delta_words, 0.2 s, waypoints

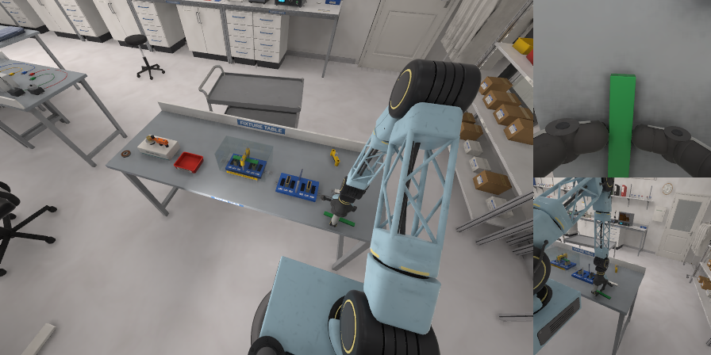R 356 960 446, 0 100 0, 44 0 90, 19, tips 0 -24 158, 30 125 157, 0 19 160, -30 125 157. Base. Camera 963, 0 81 59, 100 0 0

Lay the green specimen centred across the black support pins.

R down 2 tipaway 0 close 18t500502500i500500500m500496500r500500499
